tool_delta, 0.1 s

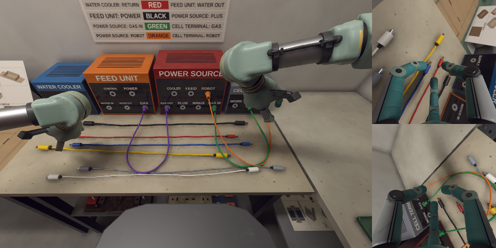R 275 324 393, 64 74 21, -71 68 -18, 36, tips 0 -26 147, 22 13 146, -22 13 146. L -444 427 362, -63 75 23, -71 -67 22, 36, tips 0 26 147, 22 -13 146, -23 -13 146. Base. Head 0 45. Camera 528, 0 71 71, 100 0 0

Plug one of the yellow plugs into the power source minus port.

R500519503498513511501t500499500i500500500m500500500 L524527550501512490499t500500499i500500500m500500500 B500500500
